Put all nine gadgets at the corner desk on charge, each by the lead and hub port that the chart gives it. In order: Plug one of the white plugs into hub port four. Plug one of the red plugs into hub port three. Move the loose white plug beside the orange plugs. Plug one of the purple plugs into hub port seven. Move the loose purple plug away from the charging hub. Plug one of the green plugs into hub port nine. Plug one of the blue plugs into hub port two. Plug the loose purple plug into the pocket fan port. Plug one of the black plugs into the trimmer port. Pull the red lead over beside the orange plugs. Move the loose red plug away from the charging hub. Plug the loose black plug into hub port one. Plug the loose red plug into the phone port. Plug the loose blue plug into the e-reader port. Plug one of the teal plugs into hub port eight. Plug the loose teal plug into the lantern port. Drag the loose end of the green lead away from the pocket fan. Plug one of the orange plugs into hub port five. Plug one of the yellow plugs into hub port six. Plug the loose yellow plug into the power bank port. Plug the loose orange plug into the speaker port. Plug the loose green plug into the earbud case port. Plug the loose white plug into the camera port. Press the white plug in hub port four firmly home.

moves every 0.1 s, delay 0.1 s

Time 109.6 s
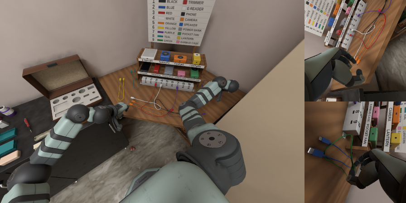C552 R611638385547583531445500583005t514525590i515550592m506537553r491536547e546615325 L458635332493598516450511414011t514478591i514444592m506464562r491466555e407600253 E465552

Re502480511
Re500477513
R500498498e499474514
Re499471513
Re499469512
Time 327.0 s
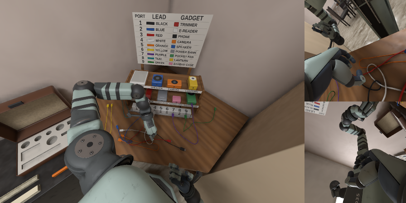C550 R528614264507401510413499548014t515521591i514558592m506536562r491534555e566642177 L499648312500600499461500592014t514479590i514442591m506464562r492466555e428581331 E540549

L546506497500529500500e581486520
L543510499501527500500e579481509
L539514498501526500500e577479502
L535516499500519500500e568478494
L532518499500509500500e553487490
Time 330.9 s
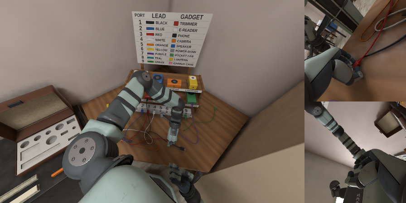C550 R528613264507401510413499548014t515521591i514558592m506536562r491534555e566642177 L527667311500600500520500598002t515469589i515445591m506464559r492466553e488571336 E540549

Lr500500498
Lm500500497r500500498
L499498501t501495498i501506498r500500498
L499494501t501492496i501509497r500499498
L499488499t502491495i502509496m500499498r500499498e499489499
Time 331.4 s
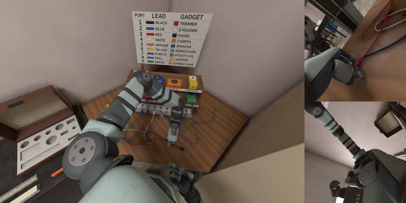C550 R528613264507401510413499548014t515521591i514558592m506536562r491534555e566642177 L527667311500600500520500598002t515469589i515446591m506463555r492466550e488571336 E540549

L499482496r500499498e499482498
L499482494t501490495i501509496e498480499
L498485494i501509496r500499499e499484498
L498490496m500500499r500499499
hold
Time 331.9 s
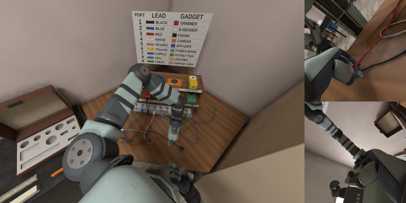C550 R528613264507401510413499548014t515521591i514558592m506536562r491534555e566642177 L527659310501600501520499598002t515469590i515447591m506463553r492464548e487563336 E540549

L500499499
hold
hold
hold
hold
L498499498
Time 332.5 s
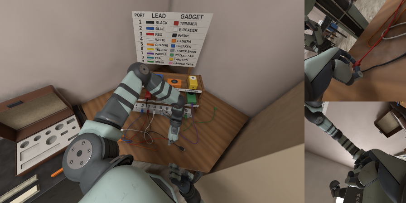C550 R528613264507401510413499548014t515521591i514558592m506536562r491534555e566642177 L527658309500600500520499598001t515468590i515447591m506463553r492464547e486562335 E540549

hold
hold
L499500498500499500500
L496500489500495500500
L492499478500490500500
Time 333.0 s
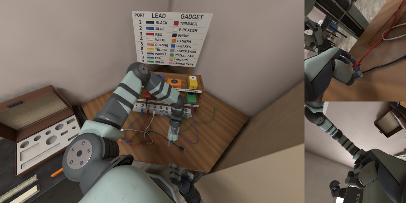C550 R528613264507401510413499548014t515521591i514558592m506536562r491534555e566642177 L526658308500600500519500598001t515468590i515447591m506463553r492464547e486562335 E540549

L490500469500484500500
L489502466500480500500
L490505469500477500500
L492508475500476500500
L495510485500479500500e477519505
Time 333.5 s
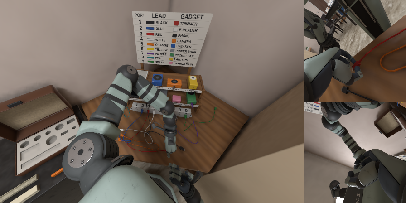C550 R528613264507401510412499548014t515521591i514558592m506536562r491534555e566642177 L522660294500600501485499599001t515468590i515447591m506463553r492464547e474567339 E540549

L498510493500484500500
L499510497500491500500
L499511498
L500509499
L500506499500500499500
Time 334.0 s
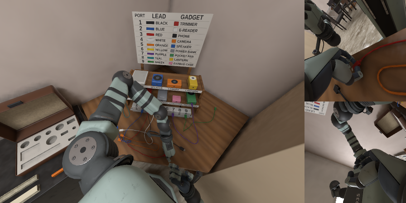C550 R528614264507401510413499548014t515521591i514558592m506536562r491534555e566642177 L520666291499600501466499594001t515468590i515447591m506463553r492464547e468574340 E540549

L500503499
hold
hold
hold
Lt501495497i501505498
Lt499500500i500501500
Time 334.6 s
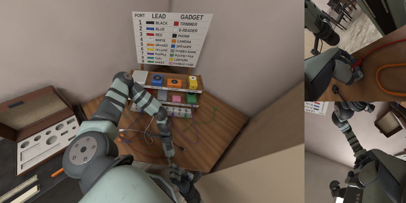C550 R528614264507401510413499548014t515521591i514558592m506536562r491534555e566642177 L521668291500600501466500594001t515468590i515447591m506463553r492464547e468576340 E540549

Lt500501500i500499500
Lt500501500
Lt501501500i500498500
Lt500502500
Lt500506500i499495500
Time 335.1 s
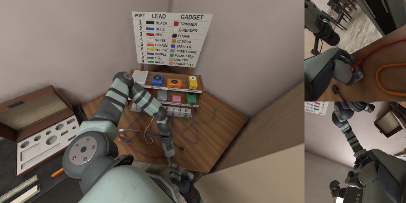C550 R528614264507401510413499548014t515521591i514558592m506536562r491534555e566642177 L521668291500600501466500594004t515470590i515445591m506463553r492464547e468576340 E540549

Lt499509501i499495500m500501504r500501504
Li499496500m500500505r500502505
Lt500505500i500499500m500500505r500502506
Lm500500505r500501504
Lm499500505r500501504
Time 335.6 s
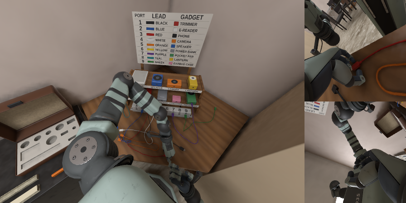C550 R528614264507401510413499548014t515521591i514558592m506536562r491534555e566642177 L521668291500600501466500594015t514479591i514440591m506463558r492466552e468576340 E540549

Lt500501500i500501500
hold
L499496499m500500501
L499491499
L500483499
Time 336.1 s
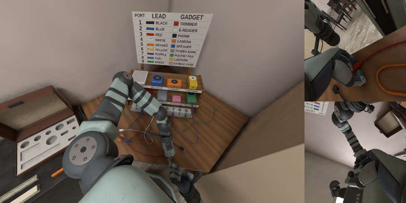C550 R528614264507401510413499548014t515521591i514558592m506536562r491534555e566642177 L520667291500600501466499594015t514480590i514441591m505463562r492467555e468575340 E540549

L500474499
L503474501501503499500
L507483502501509496500
L512492503502514493500
L516494505502517491500
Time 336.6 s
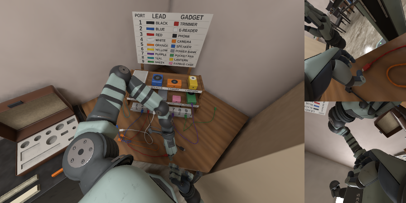C550 R528614264507401510412499548014t515521591i514558592m506536562r491534555e566642177 L523657292504600502474500597015t514480590i514441591m505463562r492467555e467568340 E540549

L518495506501519490500
L518496506501520490500
L517497505500520490500e517498497
L517498505499519490500e516500497
L517499506498519490500e519500495
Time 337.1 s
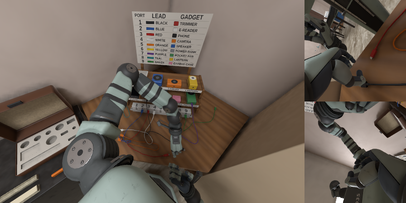C550 R528613264507401510412499548014t515521591i514558592m506536562r491534555e566642177 L533654295522597498509500600015t514480590i514441591m505463562r492467555e475565339 E540549

L518500506498519490500e520499495
L518502505497519490500e528489490
L518504505496519490500e539476482
L516503506497517491500e541475478
L512503506497514493500e533487481
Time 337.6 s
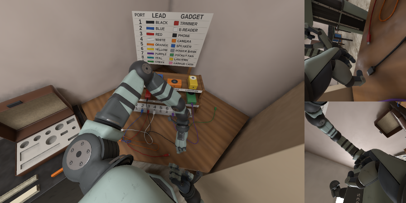C550 R528613264507401510413499548014t515521591i514558592m506536562r491534555e566642177 L543655297536592483543500590015t514480590i514441591m505463562r492467556e489559334 E540549

L507502503498509495500e521496488
L502501501499504498500
hold
hold
hold
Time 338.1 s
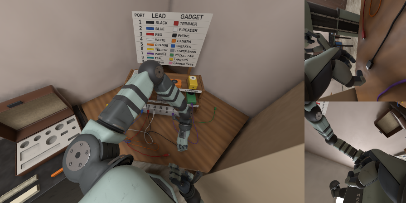C550 R528613264507401510413499548014t515521591i514558592m506536562r491534555e566642177 L546656298539589476553500585015t514480590i514441591m505463562r492467556e498556328 E540549

L498510501500502500500
L496520503500503500500e513514496
L497522502e513515496
L499518501e510514497
L499514500e507512498
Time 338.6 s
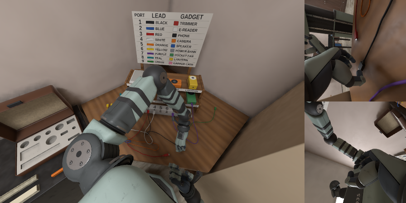C550 R528613264507401510413499548014t515521591i514558592m506536562r491534555e565643177 L545663299538589475555500583015t514480590i514441591m505463562r492467556e502560327 E540549

L499509499t500498500i500501500e504508499
L499504499t500495500i500504500e503504499
hold
Li500504500
Li501504500
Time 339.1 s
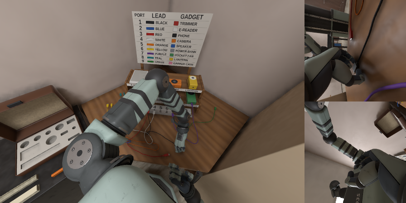C550 R528613264507401510413499548014t515521591i514558592m506536562r491534555e566642177 L545667299538589475555500583010t514476590i514444591m505463562r492467556e504563327 E540549

Li500504500
Lt500498500i500504500
Li500504500
Lt500497500i500502500
Lt500500499
Lt501498498i501503498m500500497r500500498
hold
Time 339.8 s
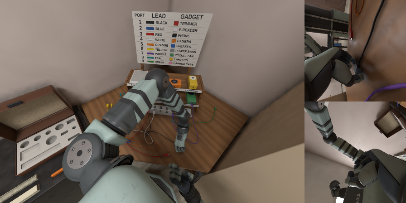C550 R528613264507401510413499548014t515521591i514558592m506536562r491534555e566642177 L545666299538589475555500583006t514474591i515448592m505463562r492467556e504563327 E540549

Lt501497499r500500497
Lt500499500i500502500m500500497
Lr500500498
Lr500499498
hold
L500499499t500497499i500502499
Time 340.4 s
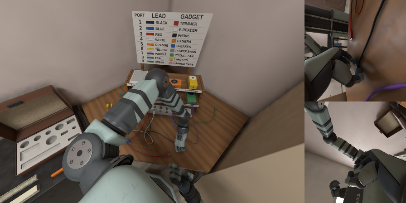C550 R528613264507401510413499548014t515521591i514558592m506536562r491534555e566642177 L545667299538589475555500583006t515474590i515449591m505463557r492466552e504563327 E540549

L500494499t501495498i501505498m500500499r500499499
L500487499t501493497i501506497m500500498r500499498
L499478500e502481494
L498472500500499500500i501507497m500500498r500499498e501475492
L492474502500493501500m500500498r500499498e491476498
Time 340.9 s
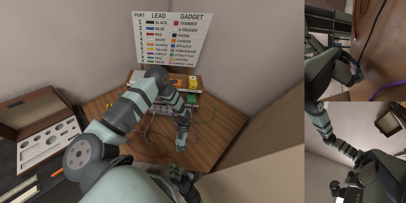C550 R528613264507401510413499548014t515521591i514558592m506536562r491534555e566642177 L545662299538589475555500583005t515474590i515449591m505463556r492465549e504558325 E540549

L486481504501486502500t500493498e479479506
L480483506501480503500
L477482507501477504500m500499499r500500499
L476481507501476504500
L477482508501476504500
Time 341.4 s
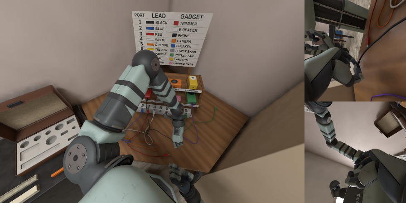C550 R528613264507401510413499548014t515521591i514558592m506536562r491534555e566642177 L537651303539591487531500595005t514474590i515449591m505463554r492464547e492546327 E540549

L476483509501476505500t501491497i502508496
L475484511500477505500t501492497
L471485513500477505500t501491496i502509495
L468487516499477506500t501489495i501511494
L466488517499476506500t501488494i501512493
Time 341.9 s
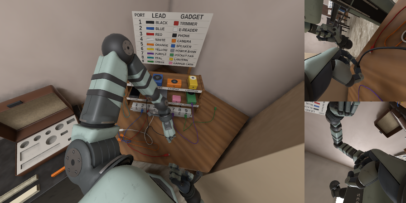C550 R528613264507401510412499548014t515521591i514558592m506536562r491534555e566642177 L524642309534594504488500599005t515473590i516449592m505462553r492464547e472536329 E540549

L466489518498476506500t501486493i502514492
L466490517497477506500t502485492i503515491e456493491
L466492517497477506500
L466495516499476503500t502484491i501516490
L465497514500476501500
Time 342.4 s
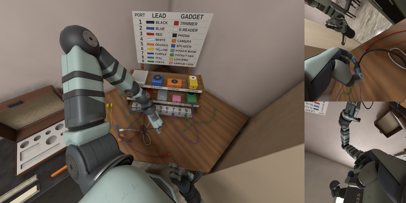C550 R528613264507401510412499548014t515521591i514558592m506536562r491534555e566642177 L505637320520597512447500585005t514473590i517449592m505462553r492464547e449530324 E540549

L465500512501476499500e470495484
L465502512502476498500e483492486
L466504512503476498500t502486493i501514491e492492489
L466505513503476499500t502487494i501513492m500500499e497495493
L468508516504476499500t502492497i500508495e499500499
